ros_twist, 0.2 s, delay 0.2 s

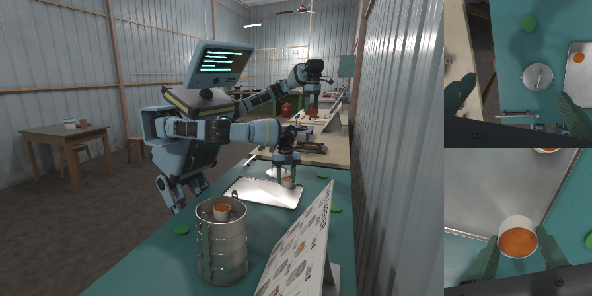R 554 18 95, 11 -9 -99, 67 74 0, 49. L 499 391 364, -1 0 -100, 0 -100 0, 110. Base. Camera 986 -897 534, -63 72 -28, 76 65 -3

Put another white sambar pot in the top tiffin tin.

right_twist: {linear: {x: 0.009, y: -0.215, z: 0.087}, angular: {x: 0.02, y: 0.03, z: -0.53}}
right_gripper: {position: 0.040}
left_twist: {linear: {x: 0.000, y: 0.000, z: 0.000}, angular: {x: 0.00, y: 0.00, z: 0.00}}
left_gripper: {position: 0.110}
cmd_vel: {linear: {x: 0.000, y: 0.000}, angular: {z: 0.00}}
